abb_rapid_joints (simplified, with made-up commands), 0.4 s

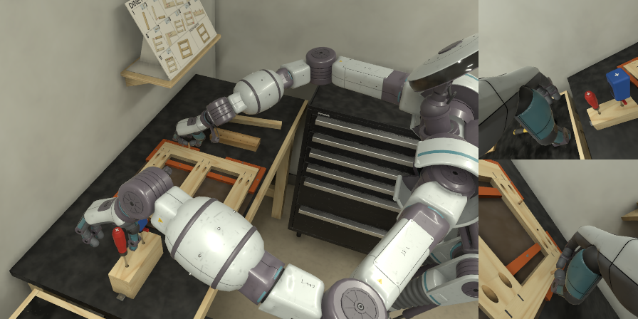R joints 111 24 -96 80 41 -64 51, 933 -32 82, 18 -27 -95, 96 27 10, 0, tips 24 45 133, 28 68 135, 9 55 79. L joints 124 75 -82 84 79 -70 18, 775 626 332, 2 0 -100, -99 -15 -2, 70, tips 21 -12 153, 30 -103 155, 6 -103 154. Torso joints 443. Base. Camera 283 1099 1154, 27 -70 -66, -92 -38 3
T_ROB_R: MoveAbsJ [111.0,23.5,-95.6,80.1,41.2,-63.6,50.6], v10, fine, tool0;
T_ROB_R: g_MoveTo 0.0;
T_ROB_R: Set_thumb [24.4,44.6,132.7];
T_ROB_R: Set_index [27.5,67.7,135.4];
T_ROB_R: Set_middle [8.9,55.3,79.3];
T_ROB_L: MoveAbsJ [124.4,74.7,-81.7,83.8,79.1,-69.6,18.3], v10, fine, tool0;
T_ROB_L: g_MoveTo 70.3;
T_ROB_L: Set_thumb [21.2,-12.5,152.8];
T_ROB_L: Set_index [29.7,-103.0,154.5];
T_ROB_L: Set_middle [6.0,-103.4,154.4];
Set_torso [443.1];
Set_base [0.0,0.0,0.0];

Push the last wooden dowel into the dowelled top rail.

T_ROB_R: MoveAbsJ [110.4,12.1,-95.5,69.5,40.8,-63.9,51.5], v300, fine, tool0;
T_ROB_R: Set_thumb [25.3,51.0,129.8];
T_ROB_R: Set_index [28.5,61.1,131.8];
T_ROB_R: Set_middle [9.0,55.3,79.2];
T_ROB_L: MoveAbsJ [124.6,74.8,-81.6,83.9,79.0,-69.8,18.3], v10, fine, tool0;
T_ROB_L: g_MoveTo 70.7;
T_ROB_L: Set_thumb [20.8,-13.1,153.1];
T_ROB_L: Set_index [30.1,-102.3,154.7];
T_ROB_L: Set_middle [6.0,-103.3,154.4];
Set_torso [441.8];
